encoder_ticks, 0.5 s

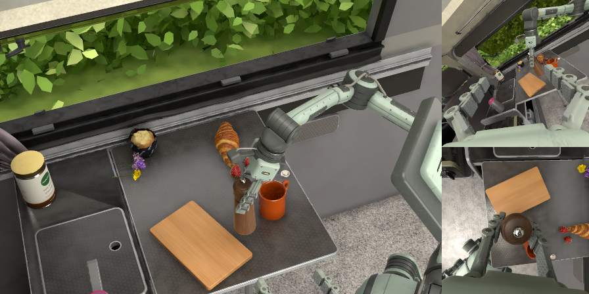R joints 103 13 -74 88 -95 94 46, 576 85 184, 34 20 -92, 49 -87 -1, 45. L joints -2 54 71 130 -61 78 -27, 364 336 330, 76 -65 -7, -63 -70 -35, 116. Torso joints 205. Camera 157 950 1323, 33 -62 -71, -90 -43 -4
3215,2193,1211,3050,968,3112,2576,45,2025,2663,2856,3531,1354,2934,1744,116,205

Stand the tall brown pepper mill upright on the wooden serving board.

3196,2065,1174,2774,920,3035,2420,36,2025,2662,2856,3531,1355,2933,1743,116,205
